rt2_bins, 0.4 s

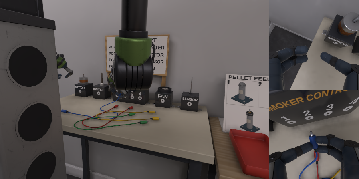R 535 35 55, 49 -1 -87, -11 -99 -5, 5, tips 0 -11 125, 12 11 129, -12 11 129. L 521 429 139, 48 23 -85, 35 -94 -5, 26, tips 0 22 130, 12 -21 131, -12 -21 131. Base. Camera -303 -366 312, 91 34 -22, 35 -93 2

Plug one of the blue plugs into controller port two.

0 134 129 121 129 162 126 255 128 128 128 128 128 128 128 128 128 128 128 128 128 128 128 202 128 128 128 128 128 128 128 128 128 128 128 128
